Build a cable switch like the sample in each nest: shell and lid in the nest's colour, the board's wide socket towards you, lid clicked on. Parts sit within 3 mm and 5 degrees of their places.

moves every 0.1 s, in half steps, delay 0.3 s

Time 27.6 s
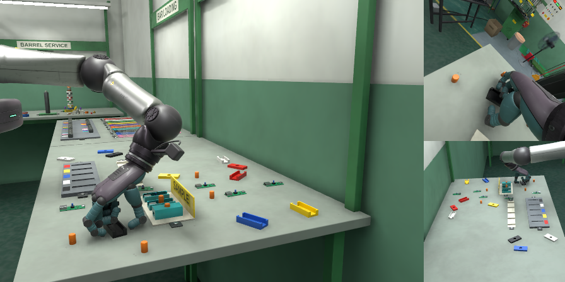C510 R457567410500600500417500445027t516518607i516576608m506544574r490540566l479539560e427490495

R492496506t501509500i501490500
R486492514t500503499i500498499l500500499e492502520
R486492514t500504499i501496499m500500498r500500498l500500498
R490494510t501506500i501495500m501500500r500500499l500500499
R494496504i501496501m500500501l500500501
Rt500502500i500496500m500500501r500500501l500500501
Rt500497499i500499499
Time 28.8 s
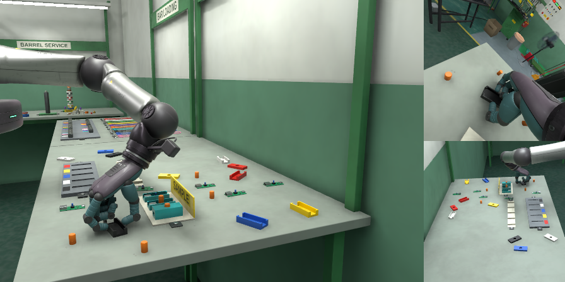C510 R455566413500600500417500445014t517525606i517566607m506544573r490540565l478539559e425490498

R473432541500464496500m500500497l500500498
R450432581502442494500t500507497m500500497r500500497l500500498e419446632
R429452616502426494500i501491497m500500497l500500498
R415474634502418492500
R408492642502416492500m500500497r500501498l500501498
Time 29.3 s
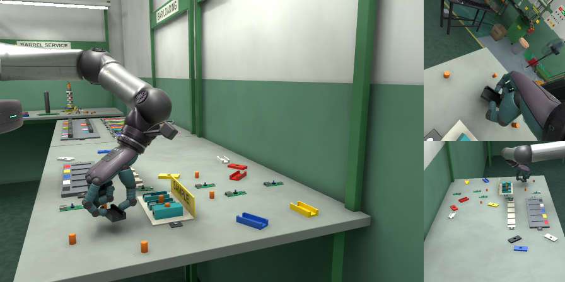C510 R454559415501600500422501437013t518527606i517565607m506544569r490540561l479539555e423485504

R406498642504416494500e313432617
R406500642504416496500e306428589
R408502640504416496500m500501498r499501498l500501499e304420559
R413510634506418496500e321416532
R421522620506426498500e354422508
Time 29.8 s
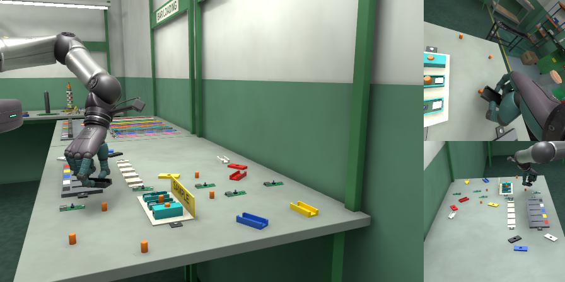C510 R437553444506600505473506404013t518527607i517565608m506544565r490541558l479540552e390470536

R446538583506446500500r500502499e422448498
R471546543504466500500e484474494
R492536514e514492496
R498518502
hold
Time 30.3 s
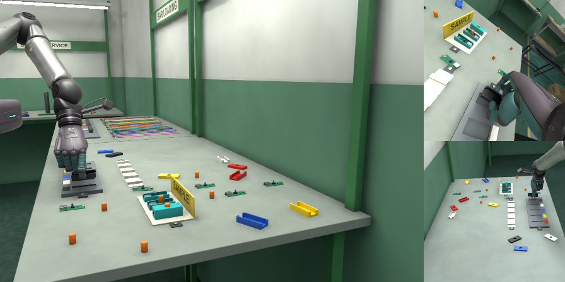C510 R418558473503599512533510406013t518527607i517566608m506545563r490542556l478541551e355454544

hold
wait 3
R500500496
hold
hold
R500500496
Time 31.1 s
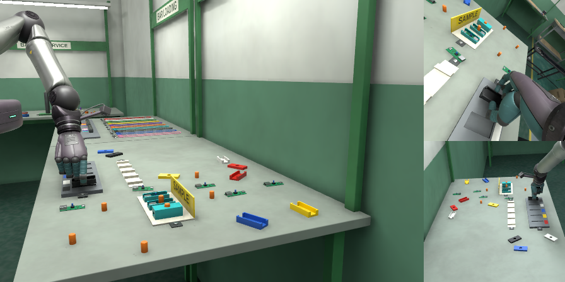C510 R418561474502599512537511408013t518527607i517566608m506545563r490543556l478541551e357453543

hold
hold
R498500498
R498502498500498498500
R498508498498496498500
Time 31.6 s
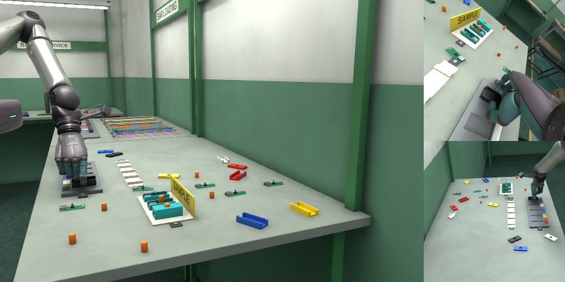C510 R418561474502599512537511408013t518527607i517566608m506545563r490543556l478541551e357453543

R498510496498496500500
hold
R498504496
hold
R498504498498500504500
R500504498498500508500
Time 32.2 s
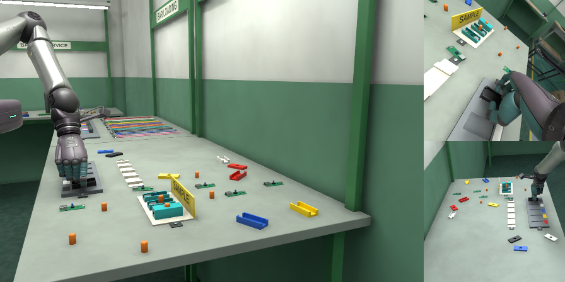C510 R418563474503599512539510408013t518527607i517566608m506545563r490543556l478541551e358453543

R500502498496500508500
R502502496496500506500
R500504496492500500500
R498506500484500496500
R498506500482500494500
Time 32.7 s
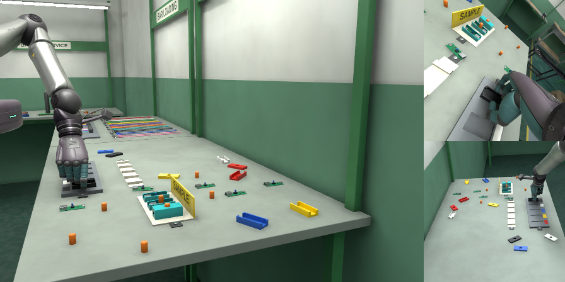C510 R418564474499599510538510408013t518527607i517566608m506545563r490543556l478541551e358455544

R498504500486500494500t499506498i502492496
hold
hold
hold
hold
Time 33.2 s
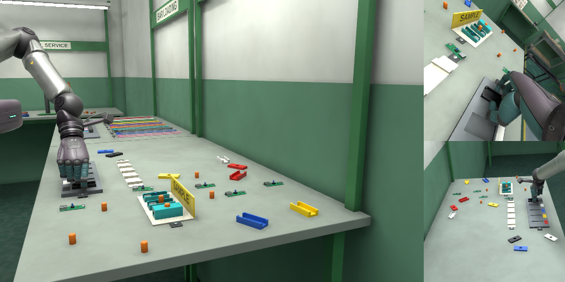C510 R418565474501600500539500408013t518527607i517565608m506545563r490543556l478541551e349465547

R500500498t499503499i500496498
R500498498t500501500i500499500
R500496498t500498500i500502500
R500490498t500495501i500504500
R504472500500494500500t499491500i499510499m500499503r500499502l500499502
R516454510500488500500t499492500m500499507r500497503l500499504
R549452537500474500500t499496499m500499508r500498506l500499503e492468492
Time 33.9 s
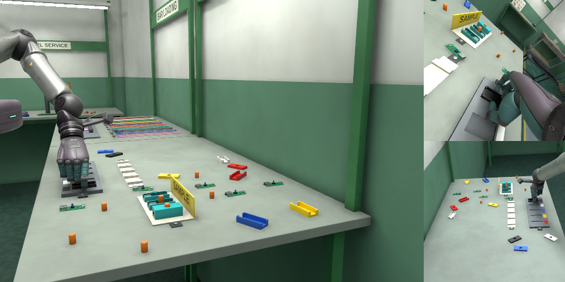C510 R418564474502600500538499408014t517526607i518566608m506545563r490543556l478541551e348466547

R586462566500460502500m500499507r500499504l501499505e506476496
R616478589500450502500i499500500m500500505l501499504e532482495
R630490599500446500500r500500502l501499504e554482493
R633496603502444500500r500500502l500500502e568478490
R633498603502442500500m500500501r500500502e580476484
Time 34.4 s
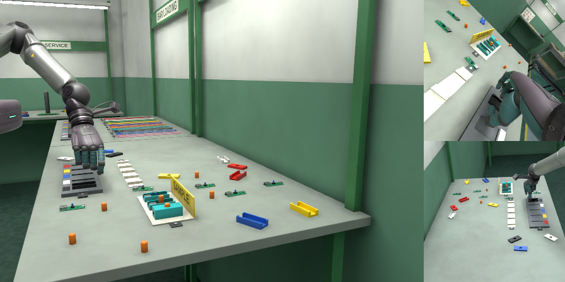C510 R428556481501600500554499416027t516518607i517576607m506543572r490540562l478540556e347461546

R633500603502442500500r500500502
R633498603502442498500r500500502
R633498605502442498500r500500502
R633498605502442498500
R633498605502442498500e605500459
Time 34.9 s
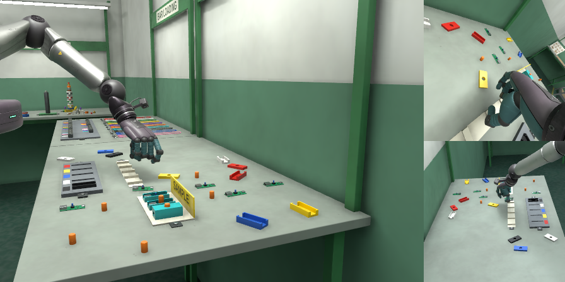C510 R458556504500600500585500447027t516518607i516576607m506543574r490540564l478539559e362456543

R635498605502444498500e607514455
R633498605500444498500e609528451
R633498605502444498500e609542445
R626506599502444500500e610564441
R614516589502448500500
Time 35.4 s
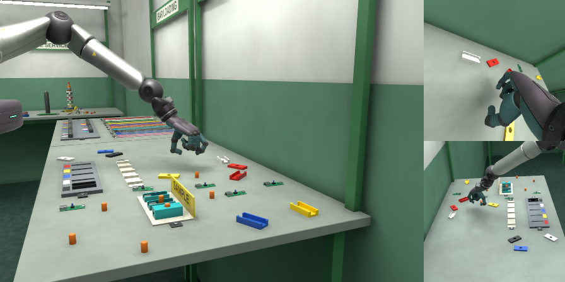C510 R488556528500600500599500488027t516518607i516576607m506543574r490540566l478539559e384454535

R580532562502462500500
R543542535502476498500
R514534514
hold
hold
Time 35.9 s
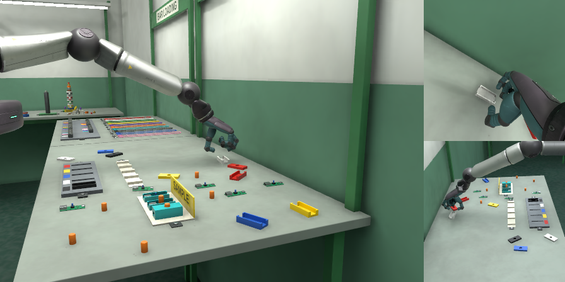C510 R512558546499600499597501523027t516518607i516576607m506543574r490540566l478539559e407468523

R498500498502500500500
hold
hold
hold
hold
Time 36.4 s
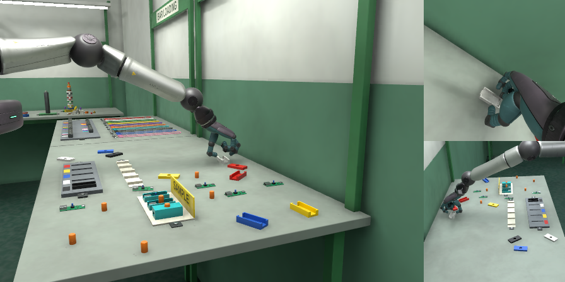C510 R514563548500600500596500528027t516518607i516576607m506543574r490540566l478539559e410473521

R496496498
hold
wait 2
R498508500t501506500i501494500
R500518500t501507500i500498500
R500520500t500504499i500497499m500500499r500500499
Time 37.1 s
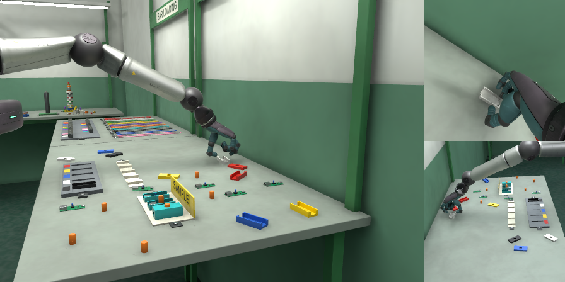C510 R514563548500600500596500528027t516518607i516576607m506543574r490540566l478539559e410472521

R500512498t501507500i501495501m500501500r500499500
Ri501495501m500500501r500500501
R496500498i501496500m500500501r500500501
Rt500500499i500496500
Rt499497499i500497499m500500499r500500499
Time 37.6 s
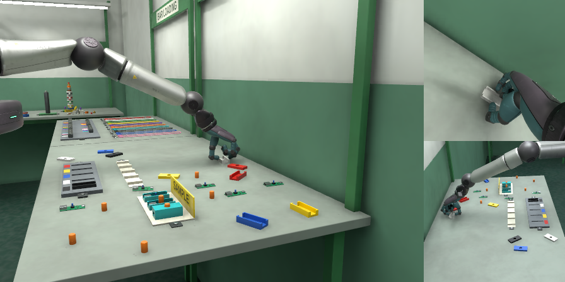C510 R514566549500600500596500528016t517526606i517570608m506544574r490540566l478539559e410475520

R498498498t500500499i501495498m500500497r500500497l501500498
R498494498t500505498i501493497
R498476498500500498500i501495498m500500497r500500497l501500497
R492452494502502496500t501508498i501493498m500500497r500500497
R469430479504506490500i501492498m500500497r500500497l501500498
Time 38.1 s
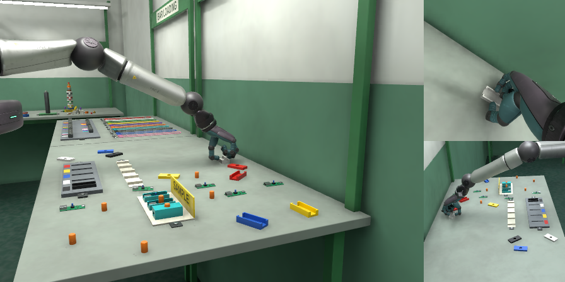C510 R514566549500600500596500528014t517526606i518566607m506544573r490540565l479540558e410475521

R441420465508510484500m500500497r500500497l500500498
R419438452508512484500t500508497i501492497m500500497r500500497l500500498
R411464448508514486500
R409486444506516488500t500507497m500500497r500501497l500501498
R399492439506520488500i501493497m500500497l500501498
